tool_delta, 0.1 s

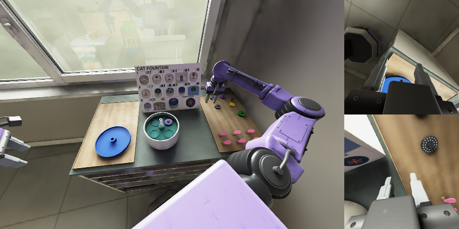R 242 502 535, -1 100 0, 100 1 -7, 37. L -550 416 154, 0 100 0, -52 0 86, 58. Base. Head -32 50. Camera 613, 0 77 64, 100 0 0

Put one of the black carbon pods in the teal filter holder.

R538572534500500500500 L500500500 E500500
